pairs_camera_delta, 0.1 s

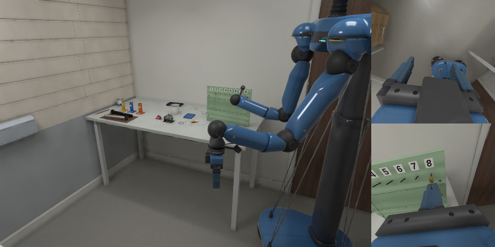R 433 -180 1791, 46 -10 88, 89 14 -44, 2. L 128 232 1019, 2 93 36, 9 -36 93, 94. Base. Camera 716, -2 -93 -36

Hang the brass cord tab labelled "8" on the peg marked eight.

R: position x=+4 y=-1 z=+9 rotation rx=+0.0 ry=-0.1 rz=+0.0 grip=-2 | L: position x=+0 y=+0 z=+0 | base forward=+0 left=+0 turn_left=+0.0
